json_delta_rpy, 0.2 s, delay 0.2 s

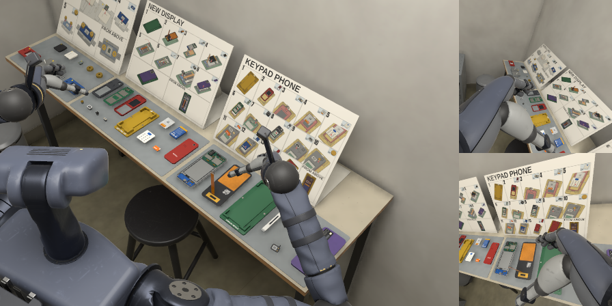R 525 -140 227, 3 78 -63, 93 -25 -27, 96, tips 15 -12 123, 21 106 124, 4 106 125, -13 107 122, -28 104 102. L 435 318 393, 81 -28 -52, -34 -94 -2, 96, tips 15 12 123, 21 -106 124, 4 -106 125, -13 -107 122, -28 -104 102. Base. Camera -257 -511 1177, 61 33 -72, 48 -88 0

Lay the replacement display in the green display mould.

{"right": {"position": {"x": 0.2, "y": 1.1, "z": 0.1}}, "base": {"forward": 0.0, "left": 0.0, "turn_left": 0.1}}
